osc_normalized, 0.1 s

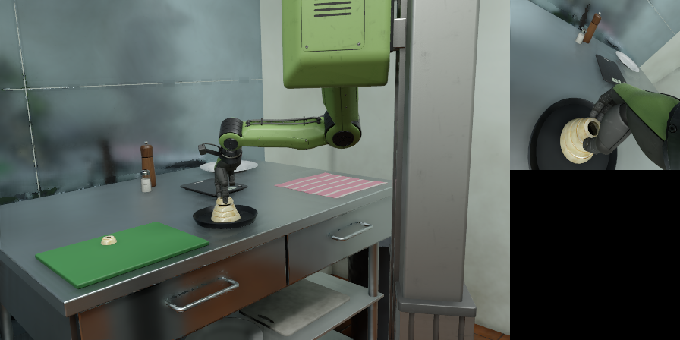R 393 -431 72, 0 0 -100, 43 -90 0, 38, tips 15 19 125, 24 71 125, 7 72 125, -10 41 61. Base. Camera 0 820 411, 23 -95 -20, -97 -22 -3

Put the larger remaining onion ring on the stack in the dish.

[0.000, -0.002, -0.010, 0.001, 0.005, 0.009, 0.52, 0.002, 0.000, 0.006, 0.000, 0.000, 0.000, 0.000, 0.000, 0.000, 0.000, 0.000, 0.000, 0.000, 0.000, 0.000]
